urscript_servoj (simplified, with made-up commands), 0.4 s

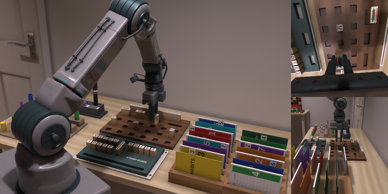R joints -1 47 22 93 -23 44 -80, 598 152 893, 1 0 -100, 92 39 1, 17. Torso joints 559. Base. Camera -271 -719 1532, 63 66 -41, 73 -69 1
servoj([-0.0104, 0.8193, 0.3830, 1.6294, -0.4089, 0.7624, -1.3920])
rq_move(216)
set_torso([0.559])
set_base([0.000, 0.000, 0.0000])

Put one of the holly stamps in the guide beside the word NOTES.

servoj([0.1133, 0.6669, 0.3704, 1.9829, -0.4332, 0.5657, -1.4172])
rq_move(232)
set_base([0.000, 0.000, 0.0001])
